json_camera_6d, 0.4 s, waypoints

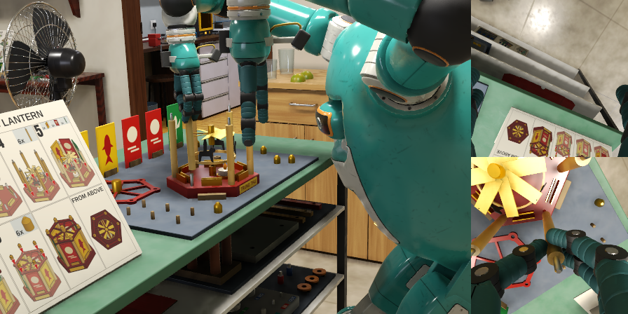R -99 -90 1347, 7 98 20, 42 15 -89, 2, tips 0 -10 145, 12 5 146, -12 13 146. L 24 -48 921, 4 97 25, -9 25 -96, 126, tips 0 75 145, 12 -74 147, -12 -74 147. Base. Camera 445, -4 -97 -26
{"right": {"position": [-0.099, -0.090, 1.347], "rotation": [0.904, -0.148, 0.401, 0.421, 0.150, -0.894], "gripper": 0.002, "thumb": [0.000, -0.010, 0.145], "index": [0.012, 0.005, 0.146], "middle": [-0.012, 0.013, 0.146]}, "left": {"position": [0.024, -0.048, 0.921], "rotation": [0.995, -0.012, -0.099, -0.093, 0.253, -0.963], "gripper": 0.126, "thumb": [0.000, 0.075, 0.145], "index": [0.012, -0.074, 0.147], "middle": [-0.012, -0.074, 0.147]}, "base": [0.000, 0.000, 0.000]}

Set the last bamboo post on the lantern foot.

{"right": {"position": [-0.100, -0.087, 1.349], "rotation": [0.904, -0.148, 0.402, 0.422, 0.151, -0.894], "gripper": 0.000, "thumb": [0.000, -0.003, 0.142], "index": [0.012, 0.003, 0.145], "middle": [-0.012, 0.003, 0.143]}, "left": {"position": [0.024, -0.048, 0.922], "rotation": [0.995, -0.012, -0.099, -0.093, 0.253, -0.963], "gripper": 0.126, "thumb": [0.000, 0.075, 0.145], "index": [0.012, -0.074, 0.147], "middle": [-0.012, -0.074, 0.147]}, "base": [0.000, 0.000, 0.000]}
